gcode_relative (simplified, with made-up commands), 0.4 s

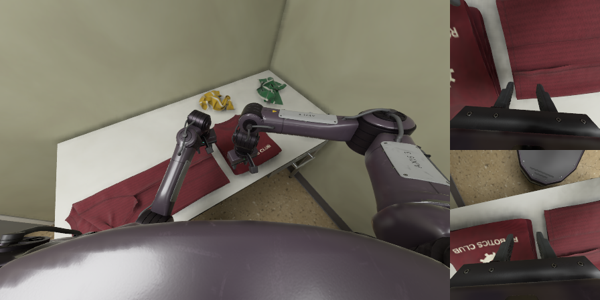R 430 -65 902, 6 3 -100, -40 92 0, 44. L 509 98 902, 8 4 -100, -32 95 1, 44. Base. Head 0 57. Camera 126 -1 1501, 54 0 -84, 0 -100 0

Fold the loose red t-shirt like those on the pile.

T1 G91 G1 X-18.5 Y56.6 Z-32.4 A-1.2 B1.9 C5.0 S41.4
T2 G91 G1 X50.2 Y15.1 Z-32.5 A-1.6 B2.9 C7.7 S41.3
